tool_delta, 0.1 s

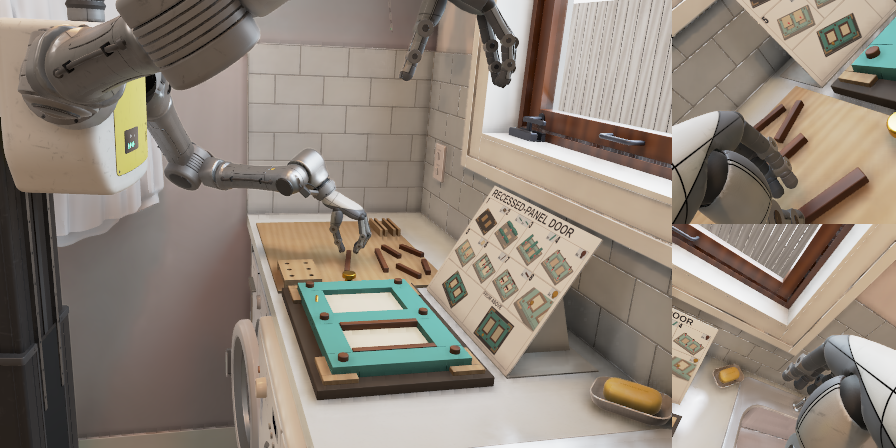R 156 32 841, 0 100 0, 100 0 -5, 104, tips 9 -10 133, 25 112 135, 7 113 135, -11 113 131. L 57 503 1509, 5 100 0, -100 5 8, 19, tips 16 -33 135, 25 -68 135, 6 -68 135, -11 -69 131. Base. Camera 560, 1 28 96, 100 -5 0

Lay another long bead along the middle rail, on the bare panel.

R500500500 L500500503500500500499t500500500m500500500 B500500500
